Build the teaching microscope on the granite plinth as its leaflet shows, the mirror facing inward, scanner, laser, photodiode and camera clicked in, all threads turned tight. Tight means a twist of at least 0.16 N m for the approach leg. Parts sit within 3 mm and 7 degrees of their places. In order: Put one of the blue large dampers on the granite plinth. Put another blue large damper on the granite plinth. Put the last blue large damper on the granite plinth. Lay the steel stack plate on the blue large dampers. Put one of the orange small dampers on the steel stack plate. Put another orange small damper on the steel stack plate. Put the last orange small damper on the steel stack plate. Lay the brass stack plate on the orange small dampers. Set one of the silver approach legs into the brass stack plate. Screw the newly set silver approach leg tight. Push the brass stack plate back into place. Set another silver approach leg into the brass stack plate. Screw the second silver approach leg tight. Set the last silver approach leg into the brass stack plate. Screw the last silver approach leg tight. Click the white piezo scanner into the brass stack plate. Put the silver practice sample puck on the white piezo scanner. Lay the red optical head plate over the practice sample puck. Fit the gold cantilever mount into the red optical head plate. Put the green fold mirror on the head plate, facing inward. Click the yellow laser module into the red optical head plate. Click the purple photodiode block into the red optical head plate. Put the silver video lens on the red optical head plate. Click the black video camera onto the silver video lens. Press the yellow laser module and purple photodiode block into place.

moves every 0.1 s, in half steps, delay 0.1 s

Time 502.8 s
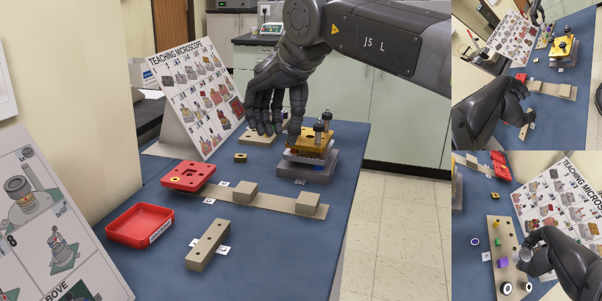C523 R530583544500600500410500456028t516525624i524567625m506567626r490540562l479540556e628536560 L520559402500600500538500407036t515479624i521428625m504428625r488427622l473425609e570524316

R524456399500482500500t501515496i499494498r500500497l500500498e498476499
R524460399498482499500l500501498e495478496
R526458398498482499500r500501497l500501498
R526456398497482500500
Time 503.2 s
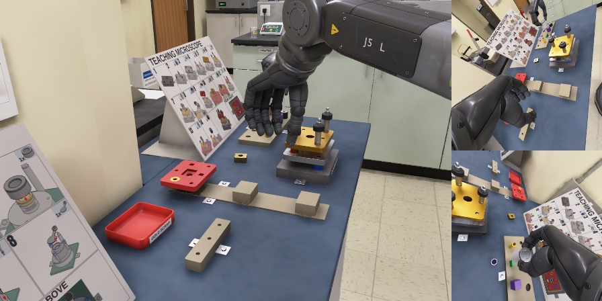C523 R535574523500600501417501445027t516525624i523566625m507567626r491540559l479540554e628530560 L520559402500600500538500407036t515479624i521428625m504428625r488427622l473425609e570524316

R526456398499482502500m499490496l500501498
R524458399500482500500t500515496r499501498
R526458400500482500500e473468482
R526460400498480499500
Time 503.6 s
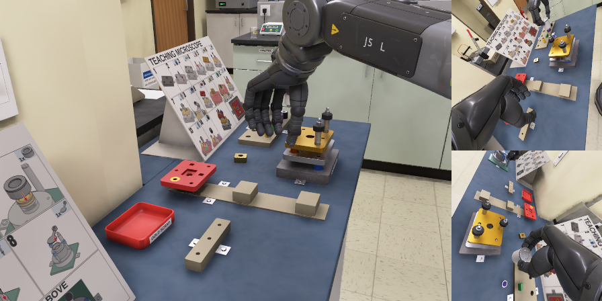C523 R540565501500600501425500434027t516525624i523566625m506567626r490542557l478541552e625526558 L520559402500600500538500407036t515479624i521428625m504428625r488427622l473425609e570523316

R524464399498480499500
R526478398498482499500
R525496405500484500500
R518518434499488502500e473498482
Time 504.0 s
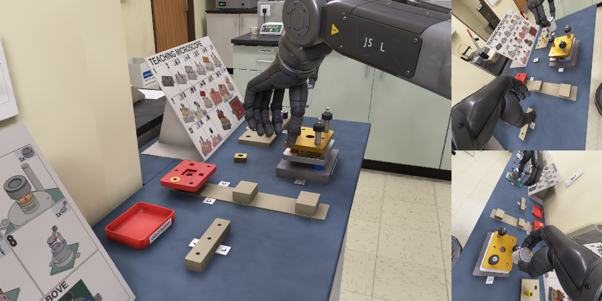C523 R546560479501600501435501424027t516525624i523566625m506567625r490542556l478542551e617521552 L520559402500600500538500407036t515479624i521428625m504428625r488427622l473425609e570523316

R512536465499492502500e487510494
R506544490e493518499
R504544498e496520502
R502536501e499514502
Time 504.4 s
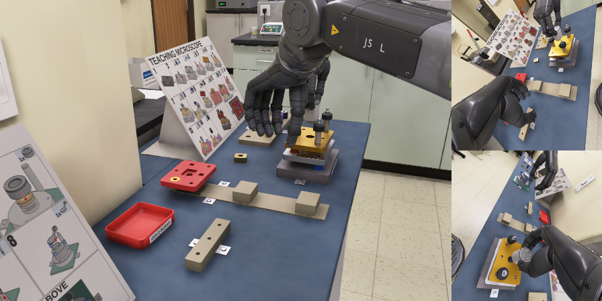C523 R547568472500600500439500421027t516525624i523566625m506567625r490542556l478542551e613522550 L520559402500600500538500407036t515479624i521428625m504428625r488427622l473425609e570524316

R503534503
R502522501
R504518501
R503506503
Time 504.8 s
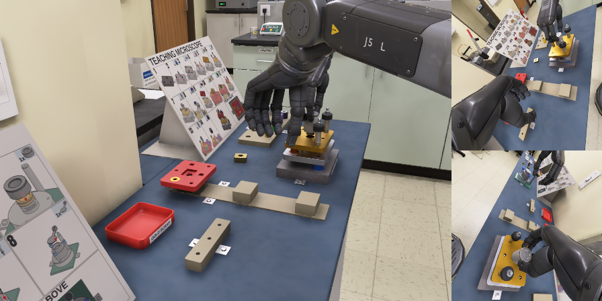C523 R547575472500600500439500421027t516525624i523566625m506567625r490542556l478542551e613525550 L520559402500600500538500407036t515479624i521428625m504428625r488427622l473425609e570523316

R503500503
hold
hold
R503494500
R503494500502500501500
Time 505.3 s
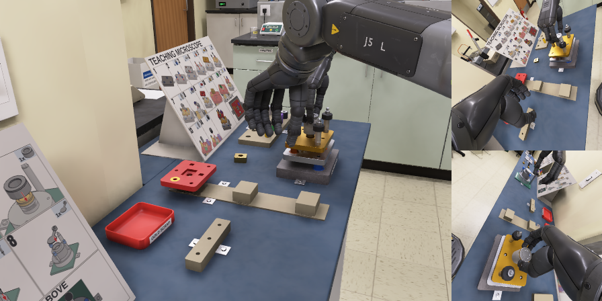C523 R547575472500600500439500421027t516525624i523566625m506567625r490542556l478542551e613526550 L520559402500600500538500407036t515479624i521428625m504428625r488427622l473425609e570523316

R503498500
R503502500
R503506500t499515496r500501500l500500499
R503506500
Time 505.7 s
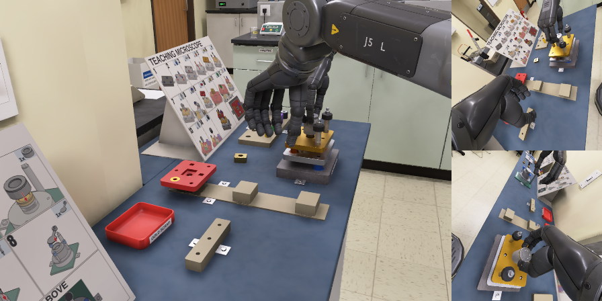C523 R547576472499600501439500421027t516525624i523566625m506567625r490542556l478542551e612526550 L520559402500600500538500407036t515479624i521428625m504428625r488427622l473425609e570523316

R502508501
R502508501
hold
hold
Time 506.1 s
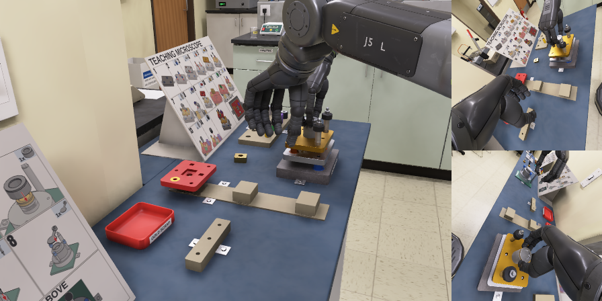C523 R547578472499600501439500421027t515524624i523566625m506567625r490543556l478542551e612527550 L520559402500600500538500407036t515479624i521428625m504428625r488427622l473425609e570523316

hold
R503500503t501524493i499491498m500486494l501500501
R503502503t502532489i499487496m500482492
Rt502533488
Ri498487496m499481492
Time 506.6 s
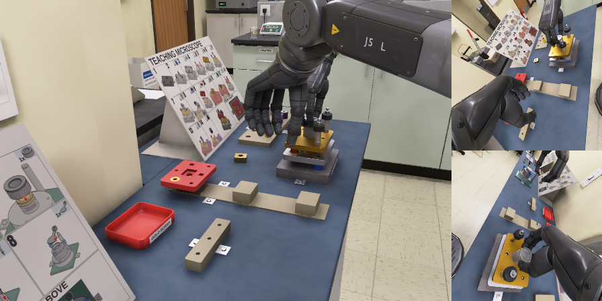C523 R547578472499600501439500421026t515525624i524565625m507566625r490543556l478542551e612527550 L520559402500600500538500407036t515479624i521428625m504428625r488427622l473425609e570523316

Rt503533488
hold
R502504501
R502510501
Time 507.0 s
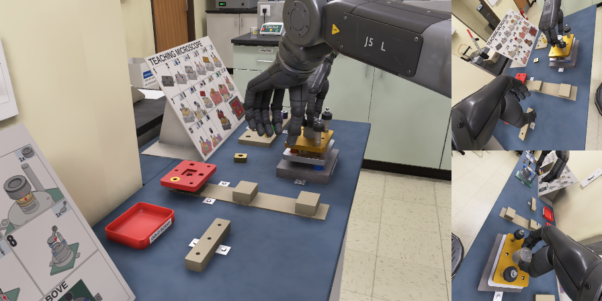C523 R547578472499600501439500421026t514525624i524565625m507567625r490543556l478542551e612527550 L520559402500600500538500407036t515479624i521428625m504428625r488427622l473425609e570523316

R502514501
R503518503
R503520503
R503522503
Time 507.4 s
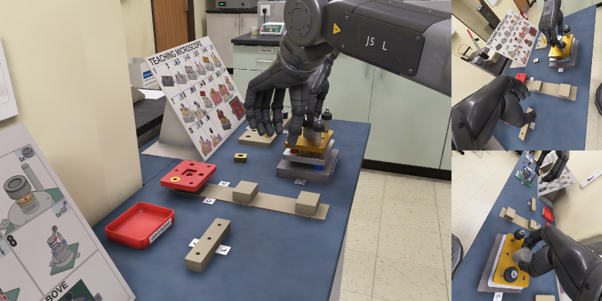C523 R547578472498600501439500421026t514525624i524565625m507566625r490543556l478542551e612527550 L520559402500600500538500407036t515479624i521428625m504428625r488427622l473425609e570523316

Rt504533487i498486495m499482493l500500499
hold
R502516504
R502510504
R502506504
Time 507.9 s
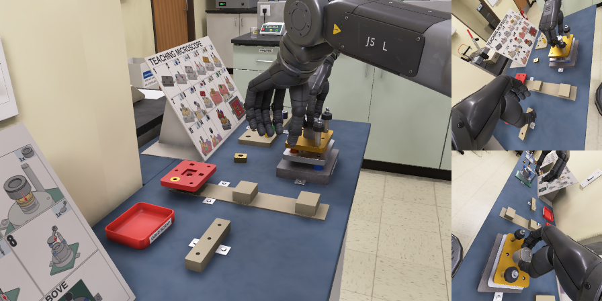C523 R547579472498600501439500421025t514525624i524564624m507566625r490543556l478542550e612528550 L520559402500600500538500407036t515479624i521428625m504428625r488427622l473425609e570523316

R503502503
R503502503
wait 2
R502502501t503526492i498490498m498486495
Rt502521494i499493498m498488496r500501499
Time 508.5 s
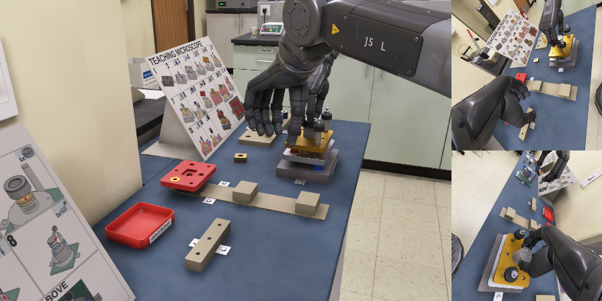C523 R547578472499600501439500421026t514525624i524564624m507566625r490543556l478542550e612528550 L520559402500600500538500407036t515479624i521428625m504428625r488427622l473425609e570523316

Rt502517496i499495499m499490497
R502500501t502515497i499496499m500491498
R503498503t501513497m500492498
R503496503t501512498i499497499m500493498
R503494503t501510498
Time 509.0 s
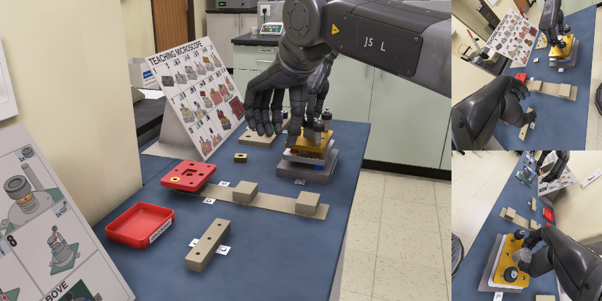C523 R547578472499600501439500421027t514524624i524565625m506567626r490543555l478542550e612527550 L520559402500600500538500407036t515479624i521428625m504428625r488427622l473425609e570523316

R502492501i500497499m500493498
R502492501t501509498m500494498
hold
Rt500508498i499497499l500500501
Rr500500501
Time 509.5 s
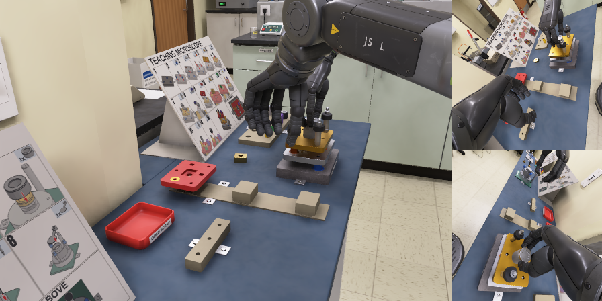C523 R547578472500600501439500421028t514524624i524566625m507567626r490543556l478542551e612527550 L520559402500600500538500407036t515479624i521428625m504428625r488427622l473425609e570523316

R502494501500500500500t500506499i499498499m500495498
R503494503500498500500t500502500i500499500m500498500r500499500
R503494503500496500500t500499500i501500500m500501500r500500499l500500499
Ri501501500m500501500
Rt500498500i500502500m500502499
Rt500498500i500503500m500502500
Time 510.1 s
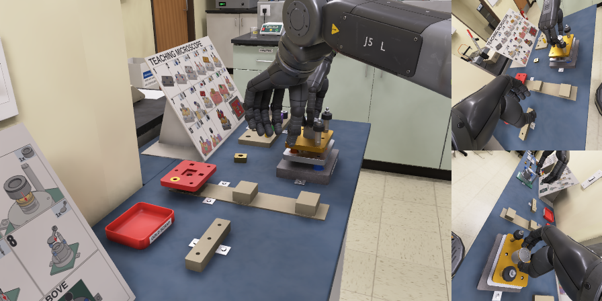C523 R547577472500600501440501420031t514522624i525567625m507569627r490543556l478542550e612527550 L520559402500600500538500407036t515479624i521428625m504428625r488427622l473425609e570523316

R503496500t500495500i500506500m500507499r500499502l501500501
R503482500t500493500i500509500m500510499r500497503l501499503
R503466500m500508499r500499505l501498506e503480500
R502456501500502500500t501497500i499505500m500504500r500497505l500499504e504470498
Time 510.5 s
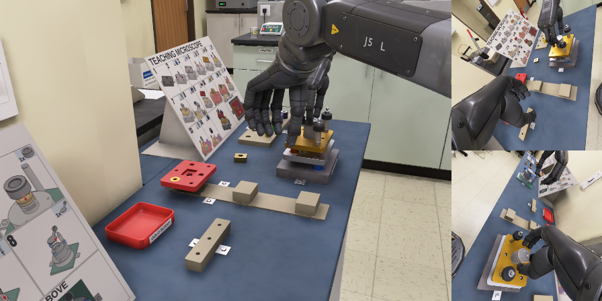C523 R547575472500600501440501420044t514517624i524575625m507577625r490541558l478541552e612527550 L520559402500600500538500407036t515479624i521428625m504428625r488427622l473425609e570523316

R503456503500504500500r500499507e504476498
R503462503r500499505l501499503
R504474501
R502484501l501499503
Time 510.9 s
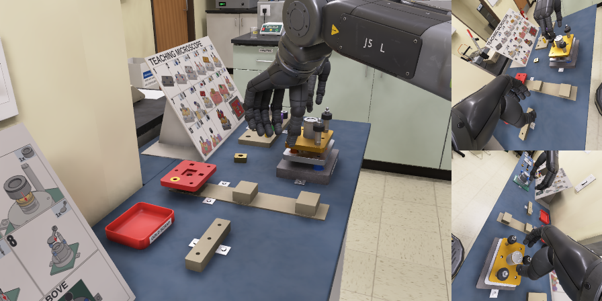C523 R547567472500600501439500421049t515515624i524578625m507579626r490540565l478539557e613522550 L520559402500600500538500407036t515479624i521428625m504428625r488427622l473425609e570524316

Rm500499500r500500501
Rl500500502
hold
R504498501
hold
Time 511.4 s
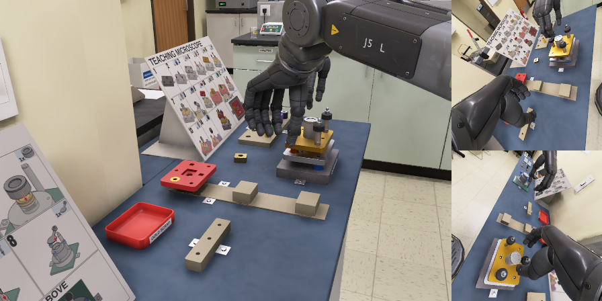C523 R547566472500600501439501421048t515515624i524578625m507578625r490540566l479539560e613521549 L520559402500600500538500407036t515479624i521428625m504428625r488427622l473425609e570524316

Rt500499500i500502501
Rt500494501i499508502m499489495
Rt500484501i496518501m498474480
Rt500477499i493522498m499468461
Rt500479498i494519497m501477457
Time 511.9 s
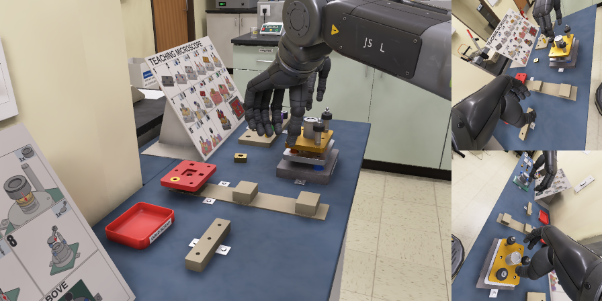C523 R547566472500600501439501421053t515509625i523587627m506566619r490540566l479539560e613521550 L520559402500600500538500407036t515479624i521428625m504428625r488427622l473425609e570524316

Ri495511497m501490470
hold
Ri499500500m500500495
hold
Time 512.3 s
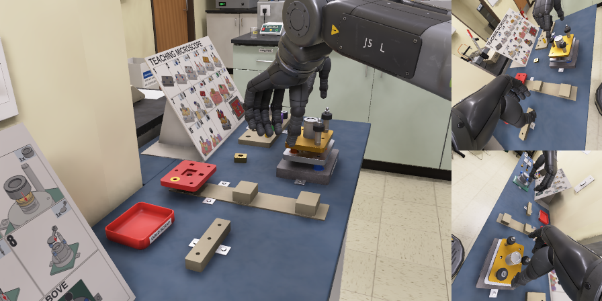C523 R547566472500600501439501421071t515489623i516605624m506543577r490540566l479539560e613521550 L520559402500600500538500407036t515479624i521428625m504428625r488427622l473425609e570524316

R502498504t500507501i500497501
R500492518500498500500t500513501i500491501
R500488540500494500500t500515500i500488501
R497496567500490500500t500512495i500488499
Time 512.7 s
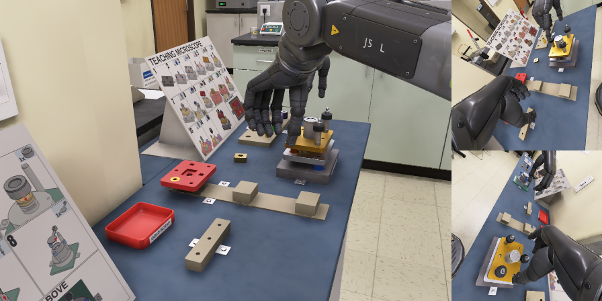C523 R547565474500600501440501420059t515497624i515598626m506544574r490540566l479539560e613521550 L520559402500600500538500407036t515479624i521428625m504428625r488427622l473425609e570524316

R496510590500488500500t500511489i500488491
R494520604498486499500t501512484i500487484e537530527
R494526607498486499500t501510487i501489484
R494532604500486500500t501511492i501491490
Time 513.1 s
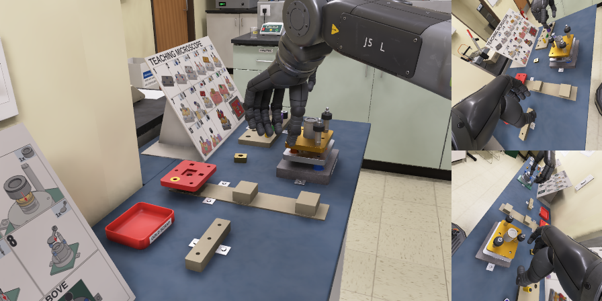C523 R545567493500600500447500415034t516513612i516580614m506544574r490540566l479539560e620527555 L520559402500600500538500407036t515479624i521428625m504428625r488427622l473425609e570524316

R495544597500486500500t499502499i499501501
R496558587500486500500t500505498i500496498m500500498r500501498l500500498
R496576574500488500500t500501499i500497499m500499500r500501500l500501500e510536506
R497590556500490500500t501504499i501498498m500500501l500501500e502536501
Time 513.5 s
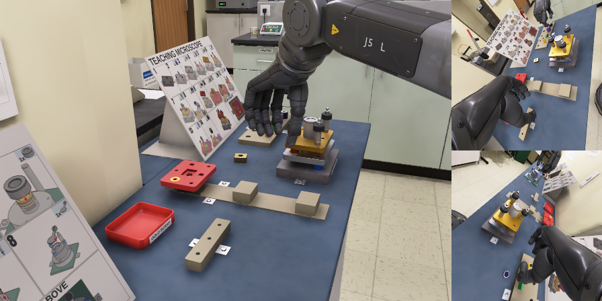C523 R544579513500600500456500410025t516520607i516576609m506544573r490540565l479539559e625535559 L520559402500600500538500407036t515479624i521428625m504428625r488427622l473425609e570523316

R497594540502492501500i501497500m500500501r500500501l500500501
R500588524t500499500i500498500
R502574513502498501500t500501499i501496498m500500497r500500498l500500498
R502552504500498500500t500501500i500498500m501500500r500499500l501500500
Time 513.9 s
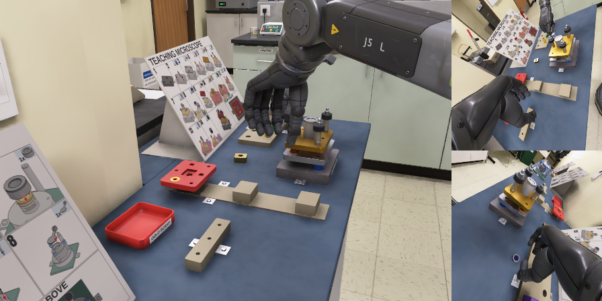C523 R543598521500600500460500408021t517522607i517572608m506544574r490541566l478539560e625544559 L520559402500600500538500407036t515479624i521428625m504428625r488427622l473425609e570524316

R502534501t500502500i500498500m500500499l501500500
R501514498i499500501m500500502r500500501
R503504500t500502500i500498500m499500500
Rt501500500i500501500m500500501
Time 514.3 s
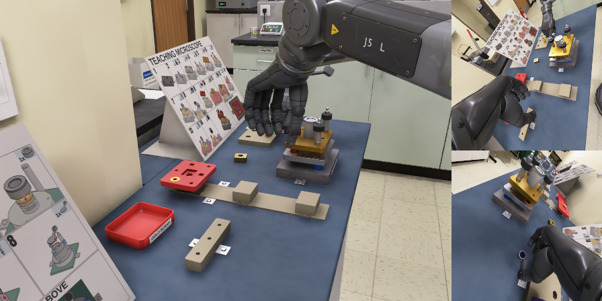C523 R543605521500600500461500408018t516523606i517570607m506544574r490540566l479539559e624548558 L520559402500600500538500407036t515479624i521428625m504428625r488427622l473425609e570524316

hold
R503500500t500499500i500501500
R502512501502500501500
R502524501
R502526501e497506497
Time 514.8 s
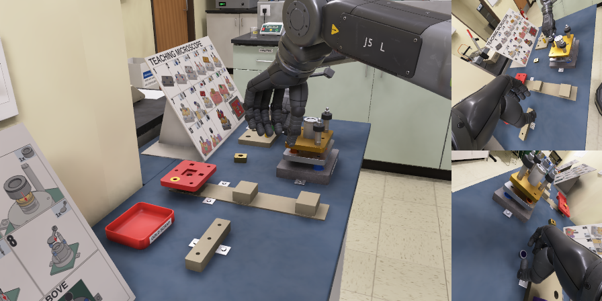C523 R543607521500600500461500408019t517523606i517571607m506544574r490540566l479539559e625548558 L520559402500600500538500407036t515479624i521428625m504428625r488427622l473425609e570524316

R503520500
hold
R503502500
hold
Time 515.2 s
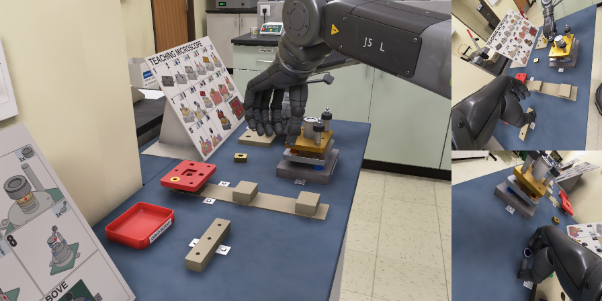C523 R543610521500600500461500408019t517523606i517571607m506544574r490540566l479539559e624550557 L520559402500600500538500407036t515479624i521428625m504428625r488427622l473425609e570523316

hold
R503500500t500503500i500497500
R503502500t501505500i501495500
hold
Ri500496501
R502500501i500496501
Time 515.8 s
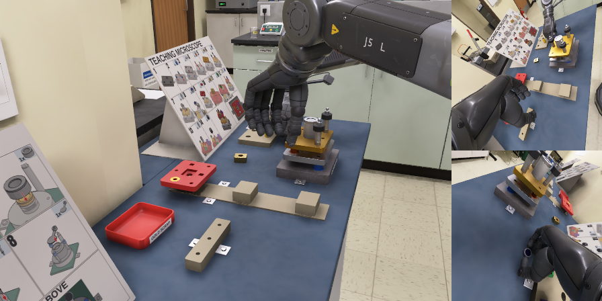C523 R543611521500600500461500408012t518528606i518566607m506544574r490540566l479539559e624550557 L520559402500600500538500407036t515479624i521428625m504428625r488427622l473425609e570523316

Rt500501500i500496501
Rt500502500i501495500
Rt500503500i501495500
Rt500502500i500499500
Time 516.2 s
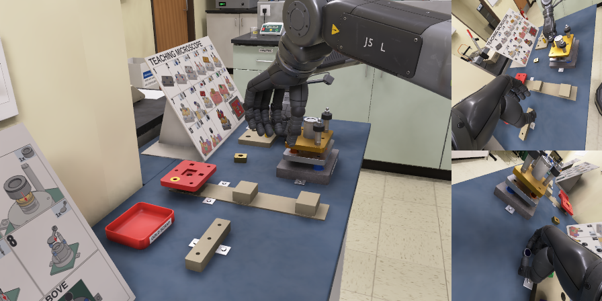C523 R543611521500600500461500408008t518529607i518562608m506544574r490540566l479539559e624550557 L520559402500600500538500407036t515479624i521428625m504428625r488427622l473425609e570523316

R504498501t500501499i500499499m500500499r500500499
R504488501t500503498i500497498m500500497r500500497l500500497
R503472500
R500446497t500504499i500496499m500500497r500500497
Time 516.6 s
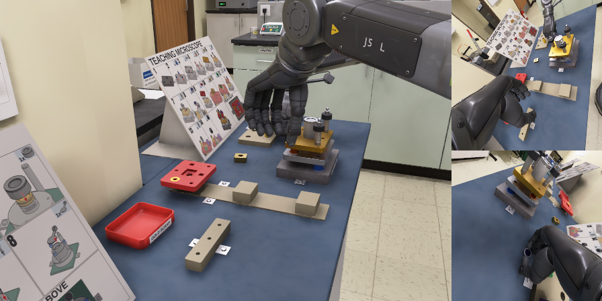C523 R543609521500600500461500408007t518531606i518561607m506544573r490540564l479539558e624550558 L520559402500600500538500407036t515479624i521428625m504428625r488427622l473425609e570523316

R502428491t500503499i501495499m500500497r500500497l500500498
R503410481m500500497l500500498e499458504
R504404471m500500497r500500497l500501498e496454502
R504404453e491456498
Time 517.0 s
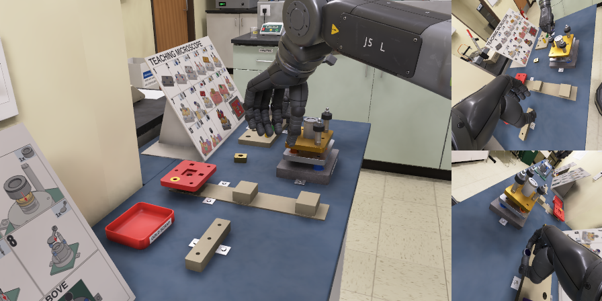C523 R543594518500600500461500408007t518531606i518561608m506544569r491540561l479539555e625544559 L520559402500600500538500407036t515479624i521428625m504428625r488427622l473425609e570524316

R506414436m500500497r500501498l500501498e488462495
R509432420e479466490
R510450410e475472486
R509464402m500501498r499501499l500501499e470476482
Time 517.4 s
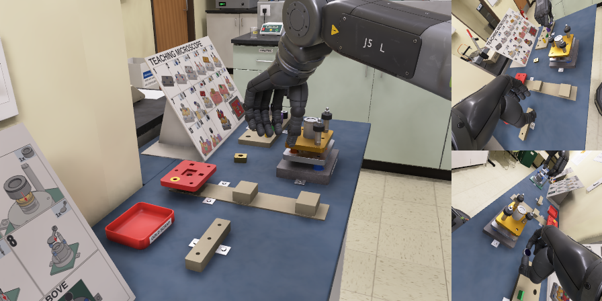C523 R544577504500600501461501408006t518531607i518561608m506544566r491541559l479540553e622535557 L520559402500600500538500407036t515479624i521428625m504428625r488427622l473425609e570524316

R509474396e466478478
R509482399
R509492404
R508506424
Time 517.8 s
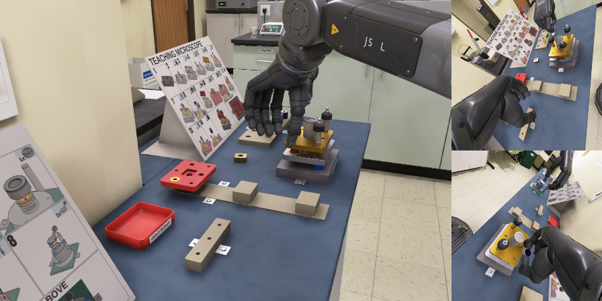C523 R546573482500600501461501408007t518531607i518561608m506545564r490542558l478541552e615530553 L520559402500600500538500407036t515479624i521428625m504428625r488427622l473425609e570523316

R505514449
R505520473
R505518491
R504512498
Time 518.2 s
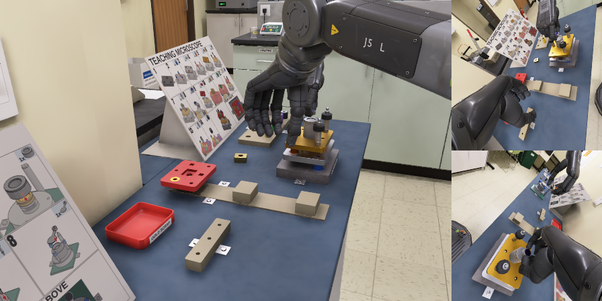C523 R546576472500600501461501408007t518531607i518561608m506545564r490542558l478541552e610530549 L520559402500600500538500407036t515479624i521428625m504428625r488427622l473425609e570523316

hold
hold
hold
R502500501498500499500
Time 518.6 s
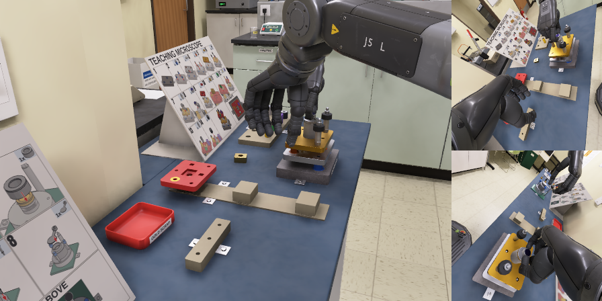C523 R546577472500600500461500408007t518531607i518561608m506545564r490542558l478541552e609531549 L520559402500600500538500407036t515479624i521428625m504428625r488427622l473425609e570523316

R502504501e500498500
R502508501
R503506503
R504504501
